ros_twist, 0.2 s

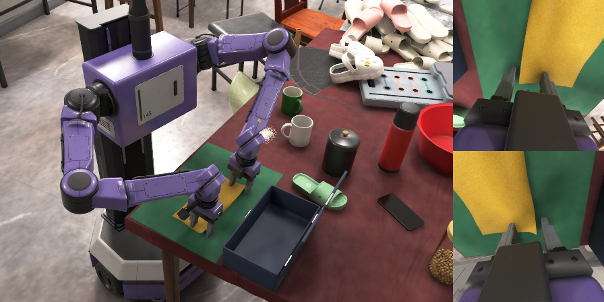R 458 -137 18, -9 -2 -100, 98 16 -9, 50. L 421 78 18, -9 -2 -100, -98 -17 10, 50. Base. Camera 1109 -799 1114, -50 58 -65, 73 68 4

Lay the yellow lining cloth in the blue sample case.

right_twist: {linear: {x: 0.000, y: 0.000, z: 0.000}, angular: {x: 0.00, y: 0.00, z: 0.00}}
right_gripper: {position: 0.050}
left_twist: {linear: {x: 0.000, y: 0.000, z: 0.000}, angular: {x: 0.00, y: 0.00, z: 0.00}}
left_gripper: {position: 0.050}
cmd_vel: {linear: {x: 0.000, y: 0.000}, angular: {z: 0.00}}
